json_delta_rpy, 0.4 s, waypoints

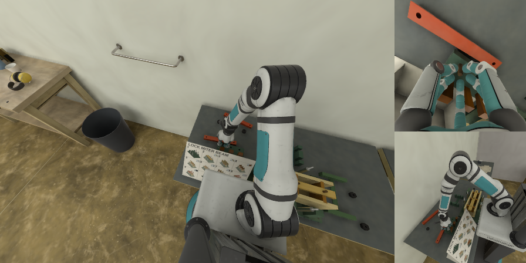R 457 145 86, 0 0 -100, -32 -95 0, 25, tips 0 -21 147, 19 -6 147, 12 17 147, -12 16 147, -20 -6 147. Base. Camera 7 208 949, 48 14 -86, 29 -96 0

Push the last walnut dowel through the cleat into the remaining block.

{"arm": {"position": {"x": 0.0, "y": 0.0, "z": -10.0}, "rotation": {"roll": 0.2, "pitch": 0.2, "yaw": -0.1}, "thumb": {"thumb_x": 0.0, "thumb_y": -0.7, "thumb_z": -0.7}, "index": {"index_x": 0.7, "index_y": 0.1, "index_z": -0.1}, "middle": {"middle_x": 0.1, "middle_y": -0.3, "middle_z": -0.5}, "ring": {"ring_x": 0.1, "ring_y": 0.0, "ring_z": 0.0}, "little": {"little_x": 0.0, "little_y": -0.1, "little_z": 0.0}}, "base": {"forward": -0.1, "left": -0.3, "turn_left": 0.0}}
